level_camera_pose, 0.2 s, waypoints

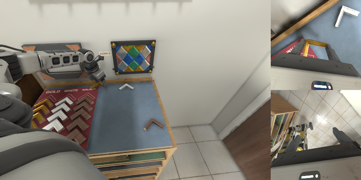R 440 186 -107, 0 100 0, 82 0 -57, 110. L -209 458 550, 13 97 18, 78 1 -62, 71. Base. Head 35 43. Camera 545, 0 68 73, 100 0 0
R610546223500600500582500443110 L448615387513597518578501438071 B500500500 E500500

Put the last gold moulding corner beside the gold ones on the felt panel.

L436614381513598516578500437061 E498500
